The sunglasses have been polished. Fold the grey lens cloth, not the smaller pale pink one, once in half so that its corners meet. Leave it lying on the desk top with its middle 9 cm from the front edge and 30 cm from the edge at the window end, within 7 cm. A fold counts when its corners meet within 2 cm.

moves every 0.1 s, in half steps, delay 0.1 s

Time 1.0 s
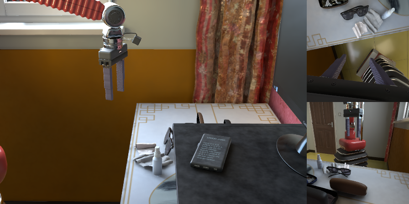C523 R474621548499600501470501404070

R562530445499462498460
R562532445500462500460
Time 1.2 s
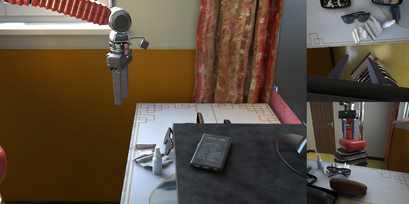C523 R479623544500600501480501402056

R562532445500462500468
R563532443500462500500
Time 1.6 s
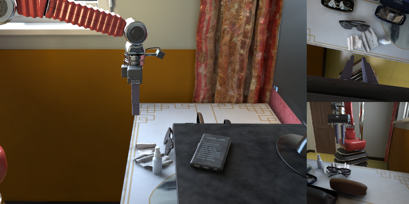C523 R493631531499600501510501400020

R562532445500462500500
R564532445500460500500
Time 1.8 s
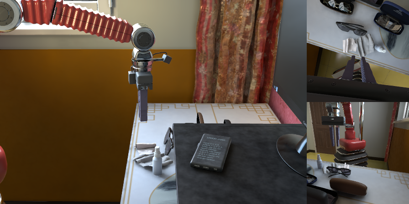C523 R498633527500600500520500402020

R562532445500462500500
R562530447500462498500
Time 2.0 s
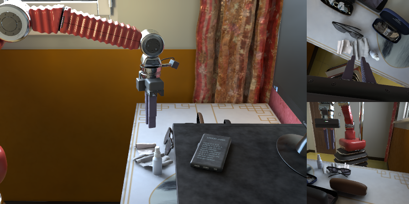C523 R506637521499600500536501407020

R555526451500468498500
R544520463499474498500
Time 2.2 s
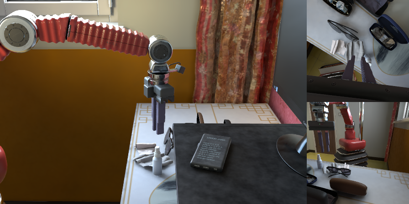C523 R511640516499600501545501411020

R525512479498484500500
R511504490
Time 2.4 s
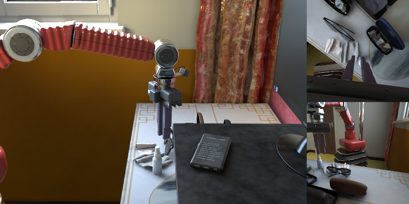C523 R515642513500600500552500415020

hold
R500496500500500498500
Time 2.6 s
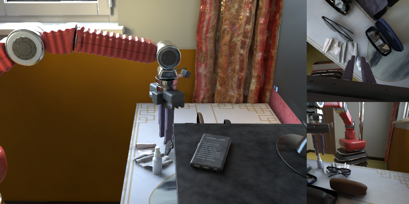C523 R515642512499600500553500415020

hold
hold
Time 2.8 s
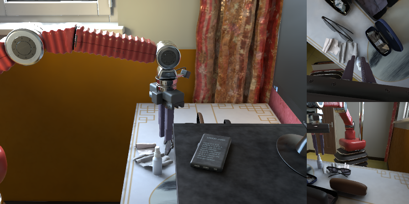C523 R515642512500600500554500416020

hold
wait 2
R500496502
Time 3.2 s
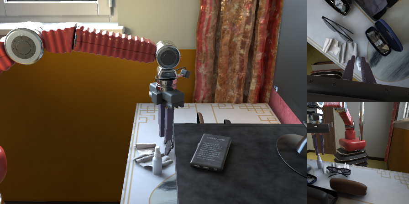C523 R515642512500600500553500416020

hold
hold
hold
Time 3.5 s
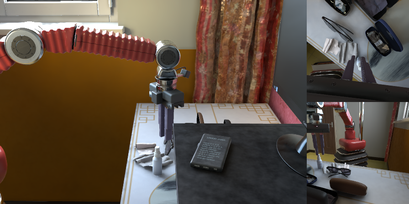C523 R515642513500600500553500415020

R496514499
R494534501500502500500
R494560501
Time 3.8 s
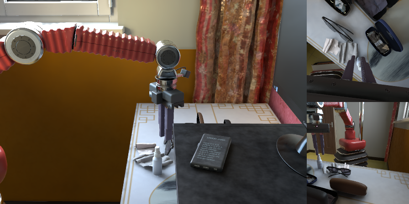C523 R515644513500600500553500415020

R496576501498502500500
R496586499
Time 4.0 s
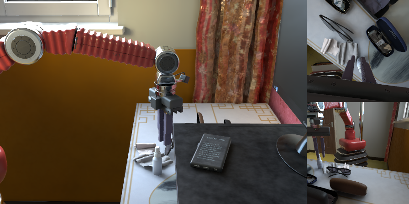C523 R515650513500600500553500415020

R498582500
R498566500
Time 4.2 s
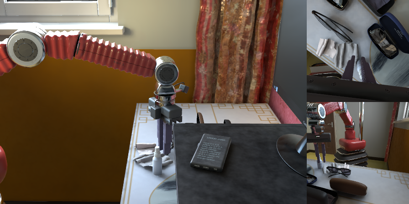C523 R514657513500600499552500415020

R500548500
R500522500
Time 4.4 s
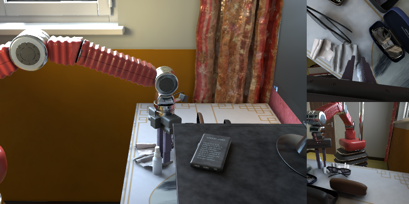C523 R514665513500600499552500415020

hold
hold
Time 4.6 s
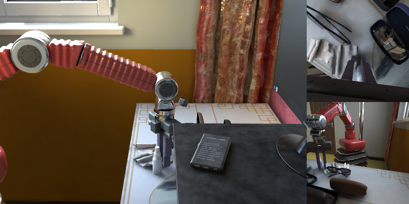C523 R514668512500600499552499415020

hold
hold
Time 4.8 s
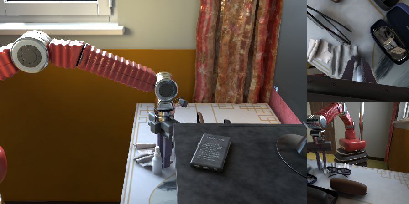C523 R514668512500600499552499415020

hold
R500500502
R500506502502500500500
R500510502
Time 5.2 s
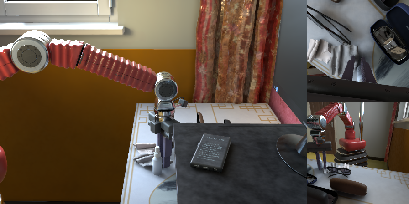C523 R514668513500600499552499415020

R500510500
R500510502
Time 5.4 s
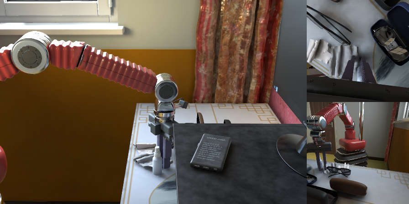C523 R514670513500600500552500415020

R500510502
R500498500
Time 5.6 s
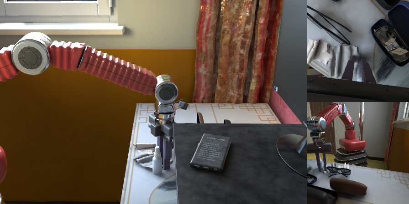C523 R515670513500600500552500415020

hold
hold
hold
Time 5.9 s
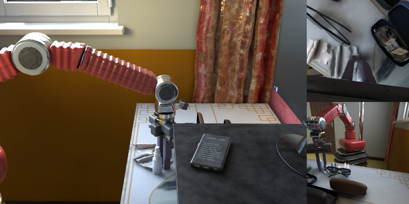C523 R515670513500600500552500415020

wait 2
R498498501
R498500501
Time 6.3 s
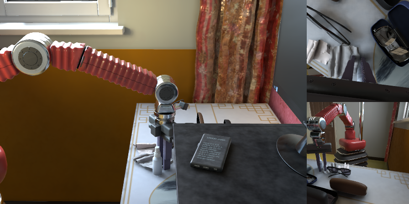C523 R515670513500600500552500415020

R498504501500500500480
hold
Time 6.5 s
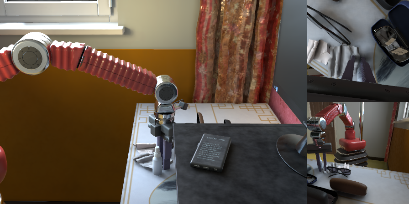C523 R514670513500600500552500415020

hold
hold
hold
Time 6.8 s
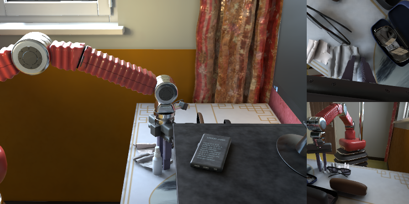C523 R514670513500600501552501415012

R500504498
hold
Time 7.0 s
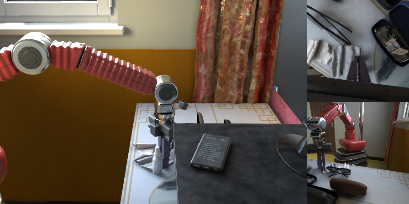C523 R514670513500600501552501415003

hold
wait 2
R498486501
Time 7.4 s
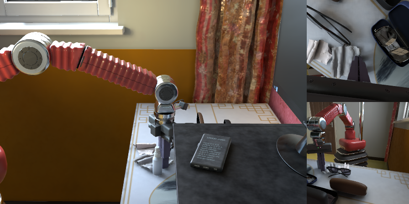C523 R514670513500600501552501415002

R497464503
R496432509
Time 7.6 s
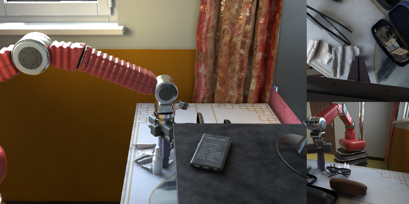C523 R514670513500600501552501415002

R493412513
R492398517
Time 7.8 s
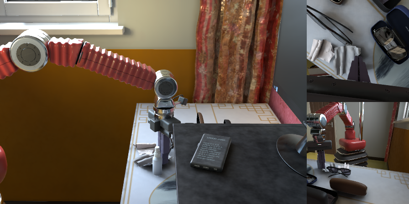C523 R514662514500600500552500415002

R492396517
R491396522498502501500
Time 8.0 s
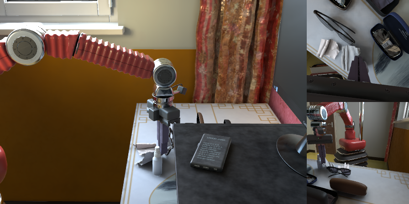C523 R513655515500600500552500415002

R490402535
R489428563500500500500
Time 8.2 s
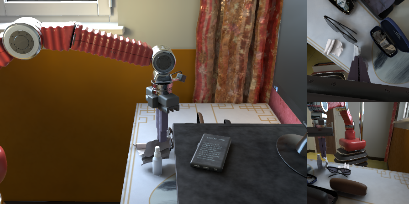C523 R512644517500600500552500415002

R487458587503500497500
R487488606
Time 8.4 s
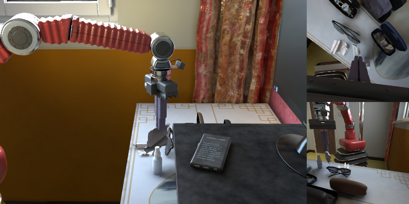C523 R511636525500600500552500415002

R488502612503500497500
R489514615503500497500
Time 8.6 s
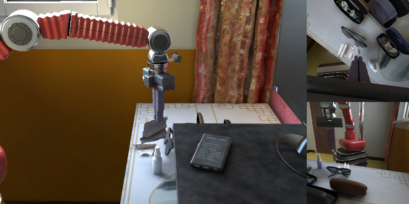C523 R509635535502600500552499414002

R489510615503500495500
R490510613503500495500
